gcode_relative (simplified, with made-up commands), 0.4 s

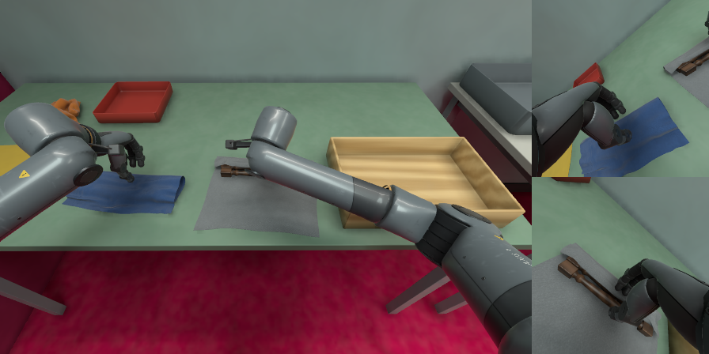R 604 3 43, -6 0 -100, 100 1 -6, 32, tips 17 23 124, 26 71 125, 6 71 125, -15 71 121. L 533 319 104, 0 -1 -100, -100 -1 0, 31, tips 17 -23 124, 26 -71 125, 6 -71 125, -15 -71 121. Base. Head 0 49. Camera 128 0 536, 66 0 -75, 0 -100 0

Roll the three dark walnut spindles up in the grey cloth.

T1 G91 G1 X-6.9 Y-6.1 Z14.8 A0.0 B-0.3 C0.0 S32.4
T2 G91 G1 X-6.0 Y-16.1 Z-0.2 A0.0 B0.0 C0.0 S32.0
